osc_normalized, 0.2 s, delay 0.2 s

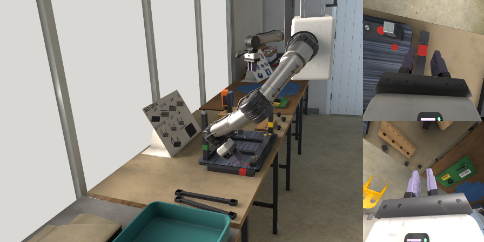R 330 -400 346, 0 0 -100, 72 -70 0, 16. L 303 373 68, -68 8 -73, 12 99 0, 38. Base. Camera 63 1776 754, 32 -89 -32, -95 -31 -8

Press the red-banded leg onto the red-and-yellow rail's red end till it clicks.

[0.000, 0.000, 0.000, 0.000, 0.000, 0.000, 0.65, -0.003, 0.001, -0.133, 0.000, 0.000, 0.000, 0.18, 0.000, 0.000, 0.000]
